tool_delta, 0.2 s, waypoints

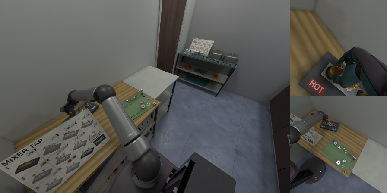R -598 668 497, -4 100 -7, -98 -2 21, 17, tips 15 25 124, 15 69 125, 6 45 63, -10 42 56, -22 42 51. Base. Camera 756, 0 68 73, 100 0 0

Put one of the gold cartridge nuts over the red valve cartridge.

R499500508500500499485t501511498i501489497m500499500r500499501l501499501 B500500500
